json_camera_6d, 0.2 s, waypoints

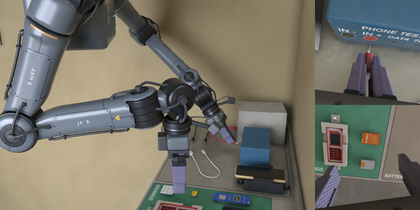R 50 175 866, 3 95 32, 1 32 -95, 94. L 287 136 1386, 56 83 8, -32 31 -90, 11. Base. Camera 623, -3 -95 -31
{"right": {"position": [0.050, 0.175, 0.866], "rotation": [0.999, -0.034, -0.004, 0.008, 0.320, -0.947], "gripper": 0.094}, "left": {"position": [0.287, 0.136, 1.386], "rotation": [0.766, -0.473, -0.436, -0.322, 0.305, -0.896], "gripper": 0.011}, "base": [0.000, 0.000, 0.000]}

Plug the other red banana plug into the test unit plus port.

{"right": {"position": [0.050, 0.175, 0.866], "rotation": [0.999, -0.035, -0.003, 0.008, 0.320, -0.947], "gripper": 0.094}, "left": {"position": [0.308, 0.133, 1.378], "rotation": [0.766, -0.473, -0.437, -0.323, 0.305, -0.896], "gripper": 0.000}, "base": [0.000, 0.000, -0.001]}
